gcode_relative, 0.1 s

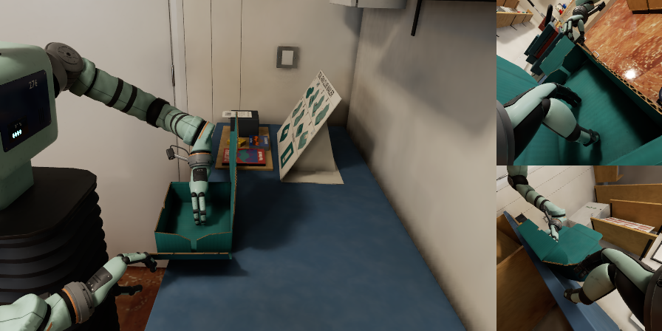R 378 -215 887, 53 57 -63, 43 46 78, 32, tips 12 17 104, 18 62 105, 4 60 105. L 446 36 875, 1 -1 -100, -19 98 -1, 61, tips 13 -3 105, 17 -77 105, 3 -77 105. Base. Camera 578 -764 1382, -1 91 -42, 100 2 2

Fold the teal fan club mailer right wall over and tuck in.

T1 G91 G1 X0.5 Y6.5 Z10.0 A-0.8 B1.0 C1.1 S32.3
T2 G91 G1 X0.0 Y0.0 Z0.0 A0.0 B0.0 C0.0 S64.1
